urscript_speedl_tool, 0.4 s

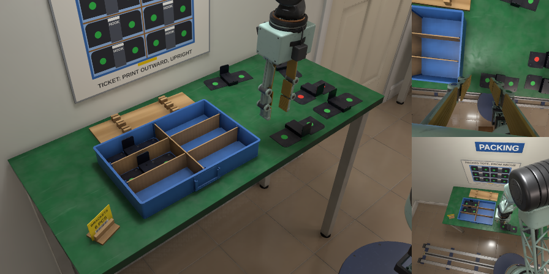R 189 642 918, -2 100 0, 81 2 58, 60. Camera 758, 0 63 77, 100 1 0

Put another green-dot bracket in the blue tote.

speedl(in_tool([-0.042, 0.181, 0.054, 0.00, -0.01, 0.01]), a=5)
rq_move(168)
